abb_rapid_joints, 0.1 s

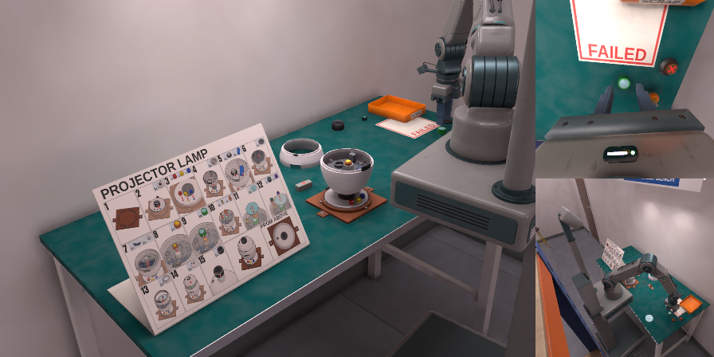R joints 61 47 10 109 -17 26 -42, 346 -388 49, -1 0 -100, 5 -100 0, 40. Torso joints 589. Base. Camera -411 1208 790, 61 -63 -48, -74 -67 -5
MoveAbsJ [61.2,46.9,9.8,108.6,-16.9,26.3,-41.9], vmax, fine, tool0;
g_MoveTo 40.2;
Set_torso [589.2];
Set_base [0.0,0.0,0.0];

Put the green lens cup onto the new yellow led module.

MoveAbsJ [60.3,49.0,9.1,108.1,-17.2,24.6,-41.3], vmax, fine, tool0;
